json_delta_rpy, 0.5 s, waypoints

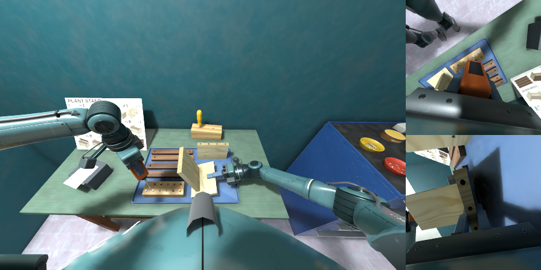R 421 -36 46, 0 94 -35, 1 -35 -94, 18. L 357 223 245, 0 0 -100, 71 71 0, 42. Base. Head 0 45. Camera 111 0 644, 71 0 -71, 0 -100 0

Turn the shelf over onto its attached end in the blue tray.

{"right": {"position": {"x": 0.0, "y": -0.3, "z": -0.2}, "rotation": {"roll": 0.1, "pitch": 0.0, "yaw": -0.1}, "grip": 0.45}, "left": {"position": {"x": -0.2, "y": -0.3, "z": 1.3}, "grip": 0.29}}
